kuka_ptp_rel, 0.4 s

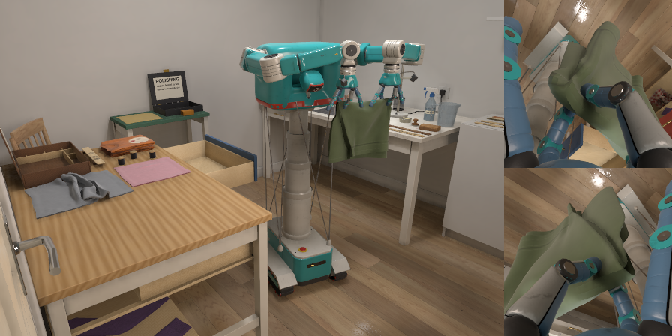R joints 85 27 -59 80 84 -102 -114, 486 -56 1080, 1 0 -100, -100 -4 -1, 4, tips 0 9 118, 83 0 119, 0 26 121, -75 0 122. L joints 83 44 -64 91 -88 97 66, 486 148 1075, 0 0 -100, 100 3 0, 2, tips 0 -1 119, 75 0 122, 0 -16 120, -85 0 118. Torso joints 504. Base. Camera 1720 -929 1383, -87 33 -35, 36 93 -2

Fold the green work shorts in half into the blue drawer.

R: PTP_REL {A1 -0.19, A2 0.53, A3 0.15, A4 0.60, A5 0.09, A6 -0.06, A7 0.03}
R: GRIP(0.0)
L: PTP_REL {A1 0.16, A2 -0.23, A3 -0.02, A4 0.03, A5 0.00, A6 0.09, A7 0.30}
L: GRIP(0.0)
SET_base({forward 1.3, left -2.6, turn_left 3.06})
